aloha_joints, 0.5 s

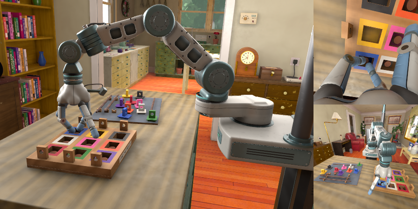R joints -21 2 42 76 1 62 -39, 663 209 44, 0 0 -100, 54 84 0, 6, tips 0 -12 157, 124 0 138, 0 12 158, -124 0 138. Torso joints 585. Base. Camera 230 978 396, 19 -94 -29, -98 -21 4
[-0.365, 0.039, 0.734, 1.325, 0.009, 1.084, -0.686, 0.04, 0.000, -0.012, 0.157, 0.124, 0.000, 0.138, 0.000, 0.012, 0.158, -0.124, 0.000, 0.138, 0.585, 0.000, 0.000, 0.000]

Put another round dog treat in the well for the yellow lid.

[-0.312, 0.061, 0.614, 1.339, 0.000, 1.188, -0.714, 0.08, 0.000, -0.016, 0.157, 0.124, 0.000, 0.139, 0.000, 0.016, 0.157, -0.123, 0.000, 0.138, 0.585, 0.000, 0.000, 0.001]
